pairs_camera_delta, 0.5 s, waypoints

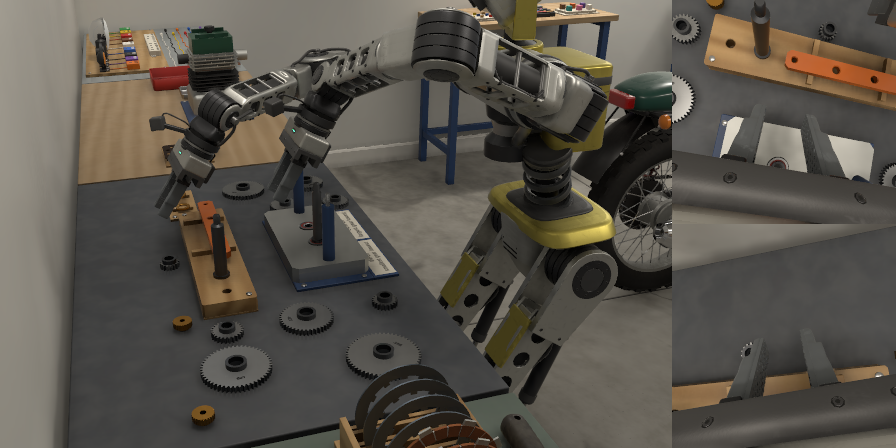R -321 -32 1392, -52 84 16, -35 -38 85, 33. L -101 -59 1306, -47 85 24, -29 -40 87, 37. Base. Camera 648, -1 -91 -42

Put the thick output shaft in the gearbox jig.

R: position x=+0 y=+0 z=+0 | L: position x=-66 y=+23 z=-64 rotation rx=+0.1 ry=+0.5 rz=+0.1
